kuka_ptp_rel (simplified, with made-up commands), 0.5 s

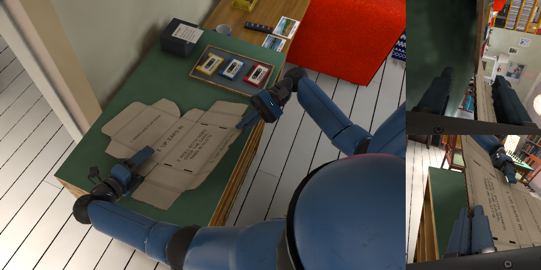R joints 17 -5 97 76 -101 55, 411 -93 111, 10 97 -24, 84 5 54, 6. L joints 19 23 51 74 -96 160, 557 157 61, 14 -96 -24, 1 -24 97, 55. Torso joints 744. Base. Camera 134 350 903, 37 -37 -85, -71 -70 0

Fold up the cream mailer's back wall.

R: GRIP(0.0)
L: GRIP(15.4)
